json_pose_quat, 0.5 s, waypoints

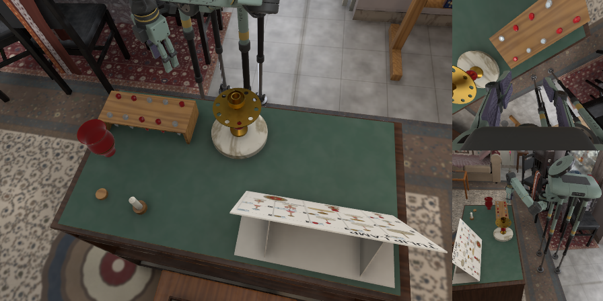R 581 79 261, -1 0 -100, -37 -93 0, 60. Base. Camera 1116 559 920, -41 -25 -88, -37 92 -9
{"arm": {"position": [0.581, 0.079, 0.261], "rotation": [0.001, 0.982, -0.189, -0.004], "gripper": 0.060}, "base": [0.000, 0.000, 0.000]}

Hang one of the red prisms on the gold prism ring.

{"arm": {"position": [0.607, 0.111, 0.195], "rotation": [-0.001, 0.997, 0.082, -0.001], "gripper": 0.036}}
